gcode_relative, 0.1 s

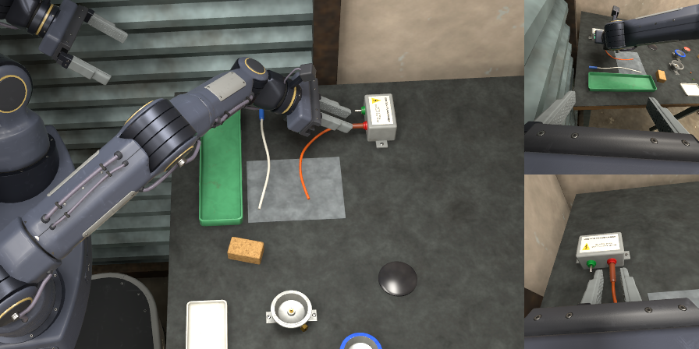R 689 132 45, 82 -12 -56, -14 -99 0, 26. L 274 242 197, 78 -33 -53, -31 -94 14, 110. Camera 405 -883 1376, 7 57 -82, 99 -17 -4

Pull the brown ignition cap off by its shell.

T1 G91 G1 X0.0 Y-0.6 Z0.5
